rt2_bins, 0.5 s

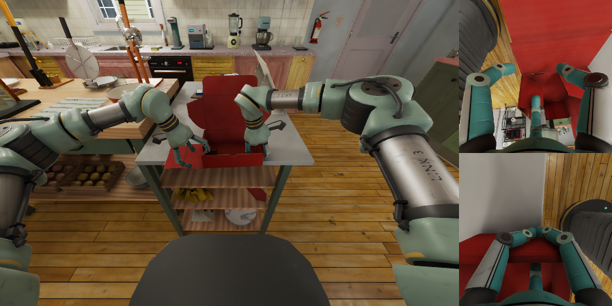R 560 -128 864, 1 -29 -96, -88 44 -15, 3, tips 0 -5 145, 5 3 145, -15 10 145. L 537 129 884, 8 -37 -93, 89 45 -11, 76, tips 0 47 147, 39 -23 147, -40 -22 146. Base. Head 0 42. Camera 109 1 1285, 74 0 -67, 0 -100 0

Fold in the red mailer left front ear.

0 128 128 128 128 128 128 205 128 128 128 128 128 128 128 128 128 112 112 127 128 128 128 116 128 128 128 128 128 128 128 128 129 128 128 128 128 128
